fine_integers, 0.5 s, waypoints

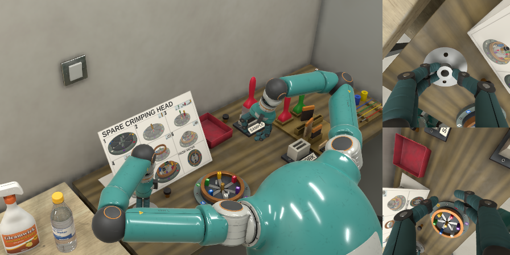R 427 -161 965, 31 6 -95, -80 -52 -29, 30, tips 0 -24 145, 12 23 147, -12 23 146. L 426 297 864, 3 0 -100, 74 -67 2, 21, tips 0 19 145, 12 -19 146, -12 -19 146. Base. Camera -616 921 2172, 62 -48 -63, -60 -80 2
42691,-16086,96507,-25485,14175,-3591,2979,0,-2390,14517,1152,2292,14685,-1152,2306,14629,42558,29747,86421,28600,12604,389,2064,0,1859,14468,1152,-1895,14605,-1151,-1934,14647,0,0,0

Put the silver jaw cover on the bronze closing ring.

42679,-16100,96492,-25482,14173,-3588,3002,0,-2480,14514,1151,2304,14680,-1151,2318,14623,39093,10652,91143,30521,4840,1805,561,0,-59,13621,1152,-302,14009,-1151,-243,14040,6,-4,-3
